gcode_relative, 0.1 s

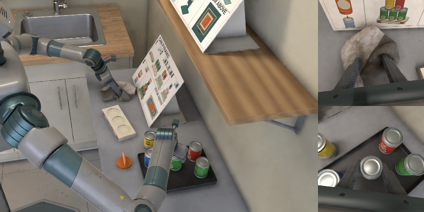R 630 -263 63, 42 26 -87, 52 -86 0, 57. L 614 306 25, 48 -6 -88, -13 -99 0, 60. Base. Camera 7 -1086 1225, 40 64 -65, 87 -49 6

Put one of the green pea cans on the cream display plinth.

T1 G91 G1 X0.2 Y-0.1 Z16.8 A0.0 B-0.4 C0.0 S47.1
T2 G91 G1 X-6.9 Y0.0 Z8.0
